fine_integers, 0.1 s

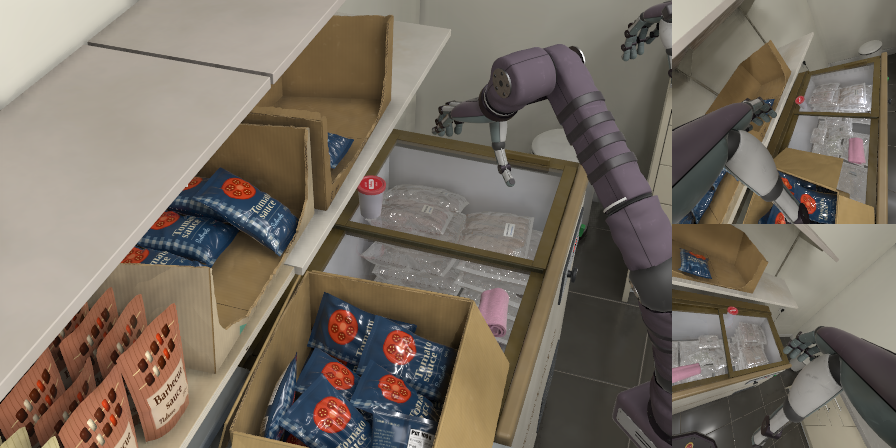R 406 82 288, 0 0 -100, 100 0 0, 114, tips 15 -24 137, 21 109 141, 4 109 141, -13 110 136, -28 111 118. L 382 452 206, 0 0 -100, -100 0 0, 114, tips 15 48 120, 21 -133 123, 4 -134 123, -13 -134 119, -30 -127 107. Camera -785 1245 1133, 73 -32 -61, -41 -91 -1
40642,8235,28797,22214,22211,-45,11420,1511,-2436,13742,2105,10920,14064,394,10946,14055,-1255,10998,13595,-2808,11107,11815,38175,45157,20619,22198,-22196,12,11420,1498,4825,11994,2117,-13308,12329,388,-13361,12303,-1270,-13424,11886,-2990,-12650,10707

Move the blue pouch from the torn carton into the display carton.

40572,8251,30339,22213,22214,-20,11420,1511,-2436,13743,2106,10920,14064,393,10946,14055,-1256,10998,13595,-2808,11107,11815,38195,45181,22118,22206,-22205,6,11420,1488,4847,11969,2109,-13313,12321,395,-13380,12282,-1259,-13396,11921,-3021,-13006,10359
